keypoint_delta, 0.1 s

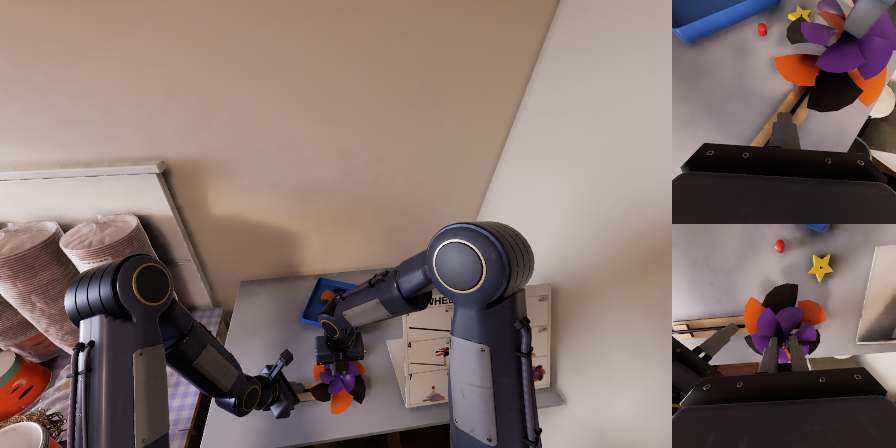R 8 680 325, 0 100 -1, 99 0 12, 15. L -101 762 312, 44 82 37, 64 0 -77, 0. Base. Camera 793, 0 57 82, 100 0 0

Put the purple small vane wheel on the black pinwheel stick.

R500508499482501499516501503 L500501500502501496497501503 B500500500
